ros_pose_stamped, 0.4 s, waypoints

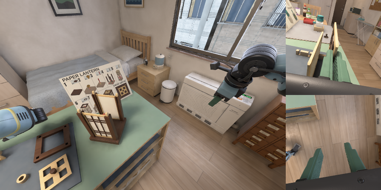R 476 -328 284, 25 -1 -97, 69 -70 19, 44. L 388 715 149, -51 86 -9, 86 51 0, 5. Base. Camera 148 -2 607, 75 -2 -66, -2 -100 0
right_pose: {position: {x: 0.4764, y: -0.3280, z: 0.2842}, orientation: {x: 0.915, y: 0.382, z: 0.117, w: 0.053}}
right_gripper: {position: 0.0439}
left_pose: {position: {x: 0.3883, y: 0.7153, z: 0.1491}, orientation: {x: -0.365, y: -0.640, z: -0.336, w: 0.586}}
left_gripper: {position: 0.0050}
base: {forward: 0.0000, left: 0.0000, turn_left: 0.000}

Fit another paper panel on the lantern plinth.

right_pose: {position: {x: 0.4765, y: -0.3279, z: 0.2840}, orientation: {x: 0.915, y: 0.382, z: 0.116, w: 0.053}}
left_pose: {position: {x: 0.4083, y: 0.6731, z: 0.2707}, orientation: {x: -0.503, y: -0.620, z: -0.213, w: 0.564}}
left_gripper: {position: 0.0000}
base: {forward: 0.0000, left: 0.0001, turn_left: 0.000}
